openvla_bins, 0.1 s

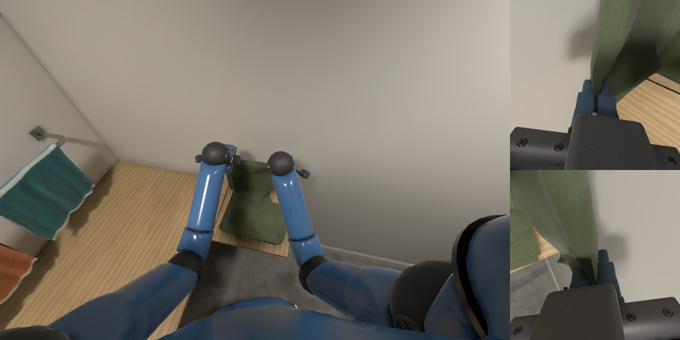R 100 -10 809, 11 4 99, 15 -99 2, 11. L -88 -37 808, 12 4 99, -15 99 -2, 7. Base. Head -8 52. Camera 1555, 0 -62 -79

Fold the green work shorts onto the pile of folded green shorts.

131 123 134 130 128 129 17 132 123 133 130 129 128 13 128 128 128 128 128
